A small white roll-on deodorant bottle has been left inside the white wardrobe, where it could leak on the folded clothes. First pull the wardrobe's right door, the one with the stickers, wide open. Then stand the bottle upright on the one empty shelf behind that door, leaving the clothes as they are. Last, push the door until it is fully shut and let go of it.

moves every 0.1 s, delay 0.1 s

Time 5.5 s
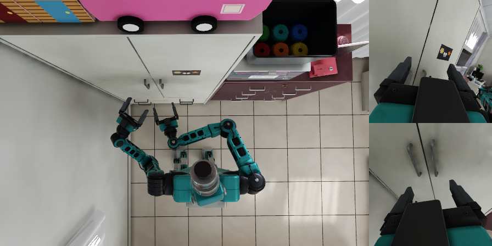C588 R472809284473526593596500528094e558800252 L446770282553470580580486442094e450840199

R501499509495499498460e503493504
R502499515491499497460
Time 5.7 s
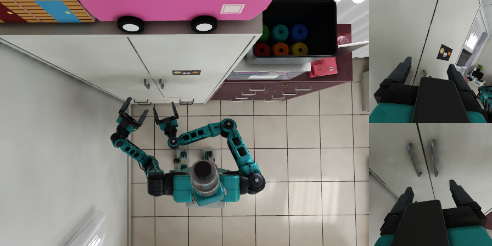C588 R472809285472529592596500529094e558799253 L446770282553470580580486442094e450840200

R503499519487499496500
R503498521485499495460
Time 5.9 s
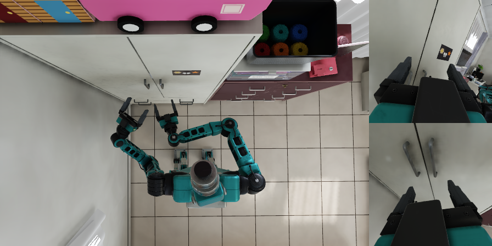C588 R472809289473537589596500530081e559798254 L446770282553470580580486442094e450840199

R503498523485499495460
R501499525486499496500
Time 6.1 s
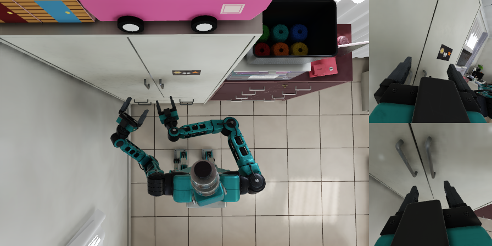C588 R473808293474548584595499530063e559796255 L446770282552470580580486442094e450840199

R498501528489499497500
R496504528493499498500e494489503
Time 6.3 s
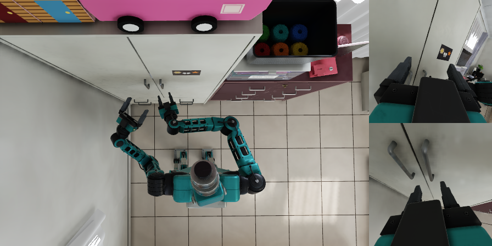C588 R473808299475557578595500531045e559794256 L446770282552470580580486442094e450840199

R495505526496499499500
R494504522
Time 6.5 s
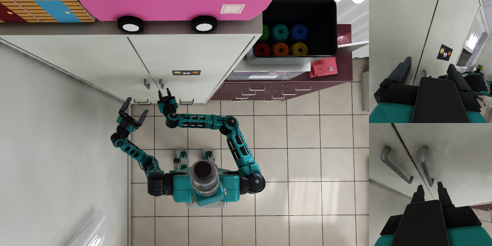C588 R472810306475561575595500531036e558792256 L446770282552470580580486442094e450840199

R494503517499500500500
R497502509
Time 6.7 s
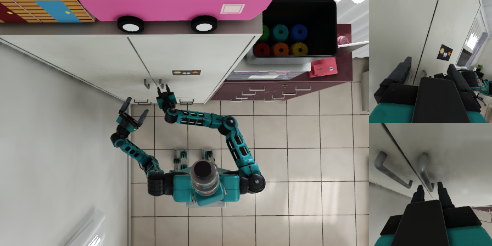C588 R470810310475562575595500532036e556791256 L446770282552470580580486442094e449840200

hold
hold
